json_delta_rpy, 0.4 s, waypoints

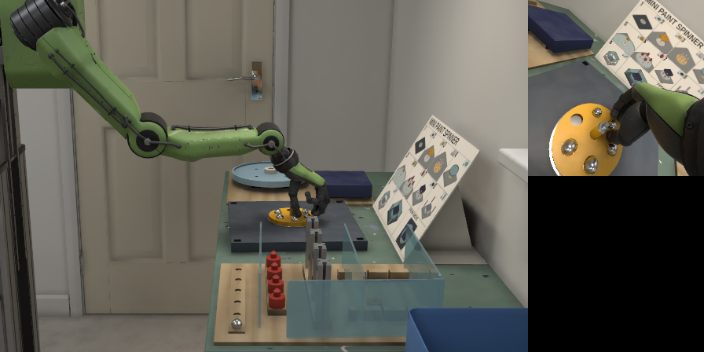R 674 -89 55, 0 0 -100, 99 16 0, 27, tips 15 25 125, 24 68 125, 6 68 126, -10 40 65. Base. Camera 424 -1821 627, 8 96 -27, 100 -8 1

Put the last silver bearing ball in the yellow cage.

{"arm": {"position": {"x": 0.0, "y": 0.0, "z": 5.4}, "rotation": {"roll": 0.1, "pitch": 0.0, "yaw": 0.1}, "grip": 0.29, "thumb": {"thumb_x": 0.1, "thumb_y": 0.0, "thumb_z": 0.1}, "index": {"index_x": 0.0, "index_y": 0.1, "index_z": 0.0}, "middle": {"middle_x": 0.0, "middle_y": 0.2, "middle_z": 0.0}, "ring": {"ring_x": 0.0, "ring_y": 0.2, "ring_z": 0.6}}}
